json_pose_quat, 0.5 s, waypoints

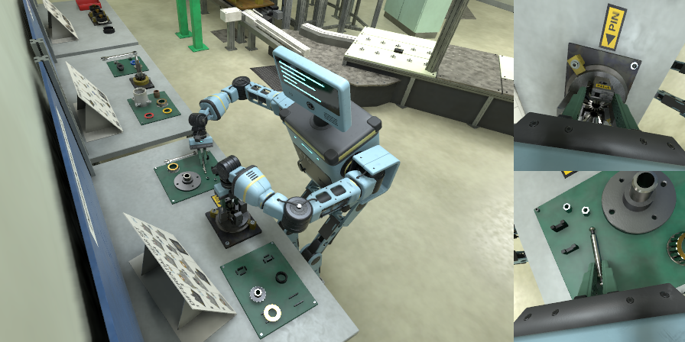R 460 -392 16, 13 46 -88, 97 -26 1, 11. L 500 -26 89, 0 2 -100, -100 0 0, 48. Base. Camera 900 770 1134, -40 -60 -69, -86 51 5
{"right": {"position": [0.460, -0.392, 0.016], "rotation": [0.145, -0.769, -0.590, -0.197], "gripper": 0.011}, "left": {"position": [0.500, -0.026, 0.089], "rotation": [0.007, -0.706, 0.708, 0.006], "gripper": 0.048}, "base": [0.000, 0.000, 0.000]}

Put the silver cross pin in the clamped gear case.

{"right": {"position": [0.466, -0.357, 0.049], "rotation": [0.148, -0.759, -0.604, -0.195], "gripper": 0.000}, "left": {"position": [0.505, 0.003, 0.150], "rotation": [0.007, -0.745, 0.666, -0.035]}}
